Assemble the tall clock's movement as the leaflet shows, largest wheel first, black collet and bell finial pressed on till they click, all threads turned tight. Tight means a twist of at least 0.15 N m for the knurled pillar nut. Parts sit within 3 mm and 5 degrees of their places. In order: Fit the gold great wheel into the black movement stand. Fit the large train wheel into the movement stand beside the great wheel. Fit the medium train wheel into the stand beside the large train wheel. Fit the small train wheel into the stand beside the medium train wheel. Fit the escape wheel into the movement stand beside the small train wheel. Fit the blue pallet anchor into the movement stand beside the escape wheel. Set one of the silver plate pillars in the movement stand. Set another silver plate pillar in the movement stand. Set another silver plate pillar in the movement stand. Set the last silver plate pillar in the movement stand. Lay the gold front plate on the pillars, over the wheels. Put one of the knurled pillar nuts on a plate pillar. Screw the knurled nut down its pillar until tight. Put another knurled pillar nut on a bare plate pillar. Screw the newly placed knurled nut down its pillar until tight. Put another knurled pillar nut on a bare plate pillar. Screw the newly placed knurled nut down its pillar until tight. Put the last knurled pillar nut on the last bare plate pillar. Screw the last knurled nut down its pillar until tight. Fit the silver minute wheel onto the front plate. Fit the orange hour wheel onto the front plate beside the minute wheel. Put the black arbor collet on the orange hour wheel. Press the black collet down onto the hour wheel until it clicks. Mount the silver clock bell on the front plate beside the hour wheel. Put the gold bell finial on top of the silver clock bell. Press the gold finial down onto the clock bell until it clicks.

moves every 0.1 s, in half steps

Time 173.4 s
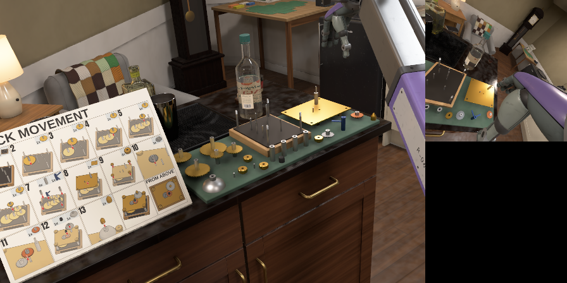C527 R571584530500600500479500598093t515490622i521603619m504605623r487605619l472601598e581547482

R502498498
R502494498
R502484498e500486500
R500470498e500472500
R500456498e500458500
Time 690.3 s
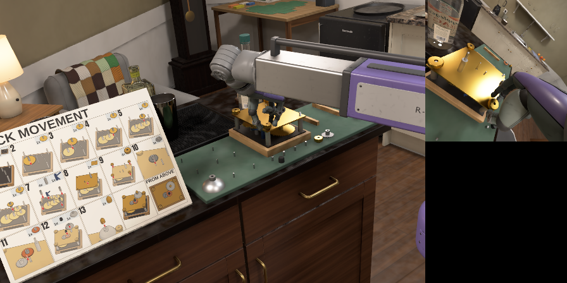C527 R522626515500600499583500555027t515526621i523568623m506567622r492528567l483531558e520577482

R502498498500406502500r500500505l500500505
R503498496500384502500t500499501m501502501r499502508l500501509
R505496497502380502500r499502505l499501505
R502496498502380502500i500501500r499502505l499501504
R504498499502380502500l500501502
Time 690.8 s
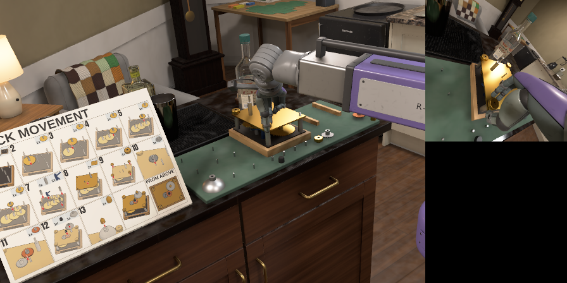C527 R522626515501600499500501600030t515525622i523570623m506570623r491531576l482532567e541577471

R502498498502380502500r500501502l500501504
R504496499501380504500
R504496501499380504500r500500501
R504496503499380504500t500503500m500497500
R502496502499380504500t500506500i500497501m500495500
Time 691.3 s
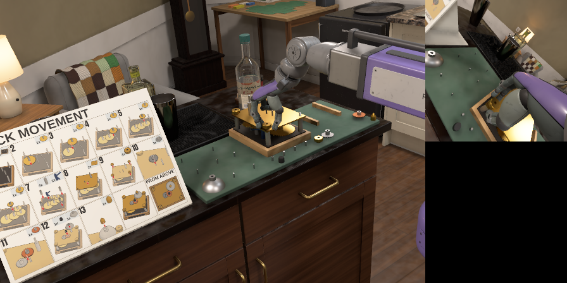C527 R522626515502600500414502551028t515526622i523570623m507568623r491531578l482533570e561577482

R502496500499380504500t500506500m500495500
R502496500499380504500t500505500i500496500m500496500
R502496500497394504500t500501499i500496499m500499499
R502496500497436504500t500509497i500493499m500495498r500500498l501499499
R504498501498490502500t500517494i499491498m499493497r500499496l501499497
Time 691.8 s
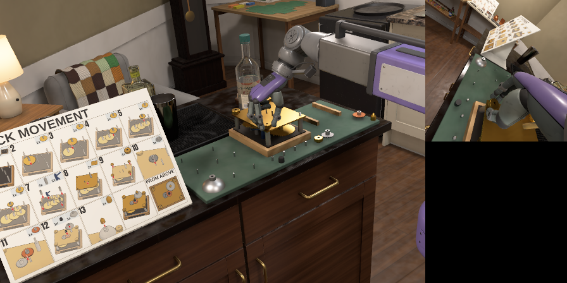C527 R522626515500600500403500474019t516530622i524563623m507564622r491531578l482532569e561577504

R502498498498550500500t501521492i499490498m499491497r500499496l502499496
R502498498498594500500t500516494i499493498m500494498r500499496l502499496
R502498500500616500500t500514495r500499496l502500496
R502498500502620500500t500516494m500493497r500499496l501499496
R502496500502620500500t501517494i498492498m499491497r500499496l501499496
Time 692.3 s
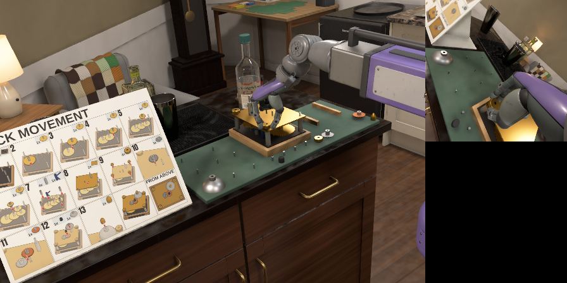C527 R522626515500600499417501555018t515531622i524563623m507564623r492529572l484531562e563578486

R502496500502620500500t501519493i498491498r500499496l500499496
R502498500502620498500r500499496
R502498500502620498500m500491496r500499496
R502496500502620498500t501518493r500500496l500501499
R504496501502620498500
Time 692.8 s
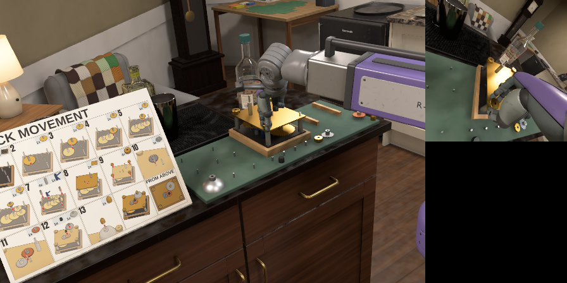C527 R521626515499600499505501600017t515531622i524563623m506564622r492528567l483530558e546577471

R504498501501622496500r500500496l500501499
R504498501501622496500
R504496501500620498500
R504496499500608498500
R504496499498566498500
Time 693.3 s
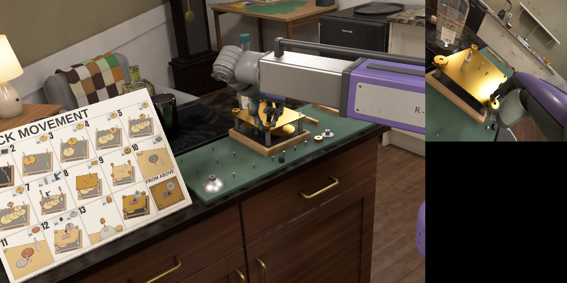C527 R522626515499600501585500552017t515531622i524563623m506564622r492528565l483531557e522577480

Rt501512496i499494499m500495498
R504496499498502498500t500503500i500499500m500499500r500500499
R502496498498496498500t500499500i500501500m500501500r500500501
Ri500501500r499500500
R502498498t500500499i500501500m500501500r500500499
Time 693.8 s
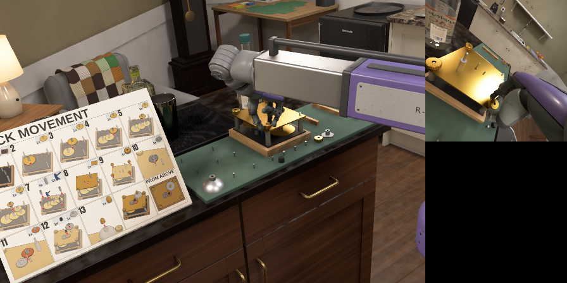C527 R522626515500600500587500549022t515528622i524564623m506565622r492528565l483531557e519577483

Ri500501500m500501500r500500499
Rt500497500i500506500m500504500
R502498498t500496500i500505499
Rm500502500r500500501
Rt500499500i500501499m500501500r500500503l500500502
R502498498500476502500i500501500r500503506l500500509
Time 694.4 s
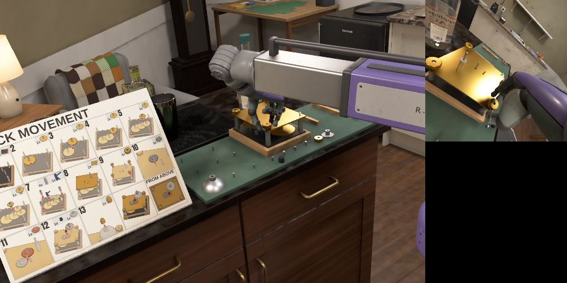C527 R522626515500600500586500550030t515525622i524569622m506569622r492528568l483531558e519577483

R502498498500432502500m500501500r500502506l500499508
R504498499500396500500r500501505l499501508
R504498499502382500500r499501503
R504498499502380502500r499501503l500502505
R502496498500380502500r500501503
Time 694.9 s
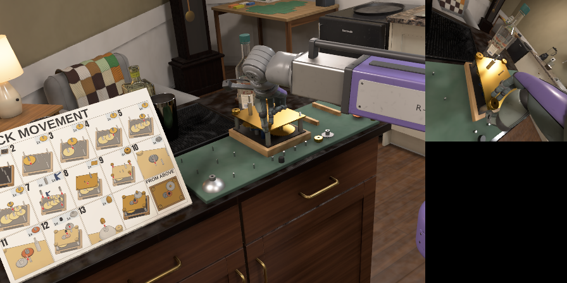C527 R522626515501600499514501599030t515525622i524570623m506570622r491531576l482532568e538578472

R502496498502380502500
R502496498501380504500r500500501l500500502
R504496499501380504500
R504496501499380504500
R504496503499380504500t500504500i500498500m500498500
